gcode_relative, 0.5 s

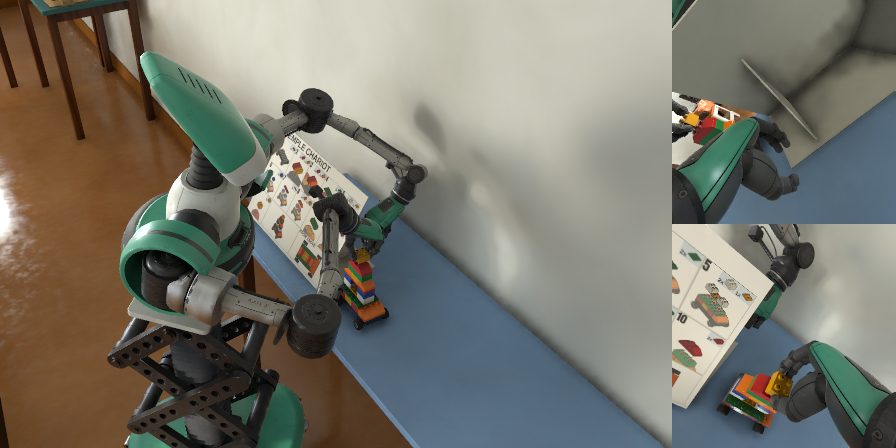R 367 168 187, 0 -1 -100, 73 68 0, 26, tips 15 24 124, 23 65 125, 6 65 125, -10 42 56, -22 42 51. L 378 365 83, -1 1 -100, 77 64 0, 41, tips 15 -19 124, 24 -75 125, 6 -75 125, -10 -40 66, -21 -39 60. Base. Camera 519 -1072 1285, -14 77 -63, 98 20 3

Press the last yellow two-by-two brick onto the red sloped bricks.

T1 G91 G1 X1.1 Y0.1 Z-6.6 A0.0 B0.0 C1.0 S10.7
T2 G91 G1 X0.0 Y0.0 Z0.0 A0.0 B0.0 C0.0 S40.8
